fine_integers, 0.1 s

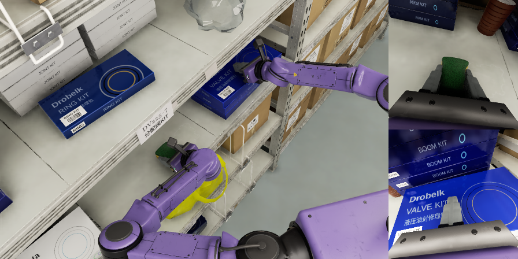R 768 79 1010, 76 41 -50, 47 -88 0, 0. L 538 381 919, 67 47 -58, 58 -81 1, 49. Camera -91 356 1900, 58 -6 -81, -22 -97 -8
76790,7944,100961,-24521,-6162,-14184,0,53813,38104,91901,-24505,-7901,-12697,4911

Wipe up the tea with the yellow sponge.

76784,8057,100256,-24612,-6182,-14050,0,53708,38596,91403,-24495,-7941,-12511,4691
